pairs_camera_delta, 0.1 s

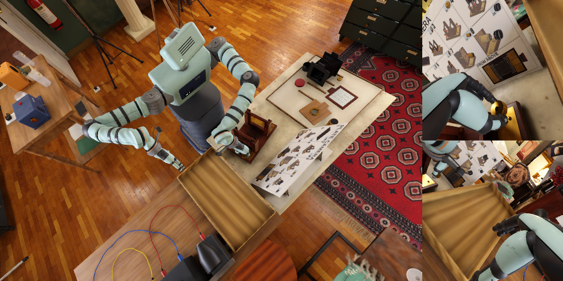R -165 100 868, 20 40 89, 75 52 -40, 81, tips 13 -10 103, 18 89 104, 3 90 105. L 168 75 977, 20 39 90, -93 -20 29, 9, tips 13 -25 104, 13 -57 105, 6 -38 52. Base. Camera 1037, -20 -40 -89

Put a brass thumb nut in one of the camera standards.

R: position x=+0 y=+0 z=+0 | L: position x=+17 y=+5 z=+29 rotation rx=-0.3 ry=-0.1 rz=+0.1 grip=-9 thumb thumb_x=+1 thumb_y=-13 thumb_z=-4 index index_x=+2 index_y=+14 index_z=-4 middle middle_x=+0 middle_y=+0 middle_z=+0 | base forward=+0 left=+0 turn_left=+0.0
